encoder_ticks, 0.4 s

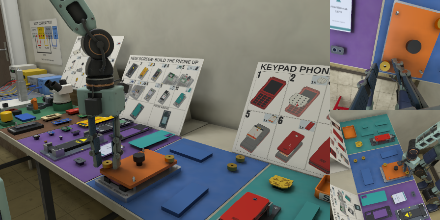R joints -49 32 -41 131 43 31 127, 376 77 62, -1 0 -100, 46 -89 0, 39. Torso joints 327. Base. Camera 11 -464 366, 71 65 -27, 67 -74 -3
1495,2413,1584,3540,2532,2400,3488,39,327,0,0,2048

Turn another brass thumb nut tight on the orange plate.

1606,2374,1712,3540,2405,2357,3070,39,327,0,0,2048
